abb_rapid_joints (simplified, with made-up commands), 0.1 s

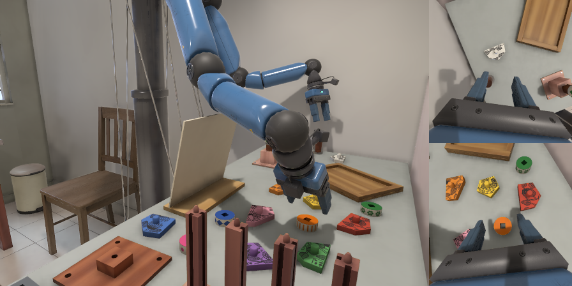R joints 48 25 53 33 -90 68, 472 -466 66, 29 50 -82, 87 -50 0, 70. L joints -1 17 88 15 -92 131, 585 151 166, 22 -27 -94, -78 -62 0, 52. Torso joints 803. Base. Camera 380 -1071 346, -20 95 -24, 98 21 0
T_ROB_R: MoveAbsJ [47.9,24.7,52.9,33.4,-89.9,68.1], v10, fine, tool0;
T_ROB_R: g_MoveTo 70.0;
T_ROB_L: MoveAbsJ [-0.6,16.7,88.1,15.5,-91.5,131.4], v10, fine, tool0;
T_ROB_L: g_MoveTo 51.7;
Set_torso [802.7];
Set_base [0.0,0.0,0.0];

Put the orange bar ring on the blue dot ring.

T_ROB_R: MoveAbsJ [47.5,25.9,48.8,32.8,-87.2,67.0], v200, fine, tool0;
T_ROB_L: MoveAbsJ [-0.6,16.8,88.1,15.5,-91.5,131.4], v10, fine, tool0;
Set_base [0.1,0.0,0.0];
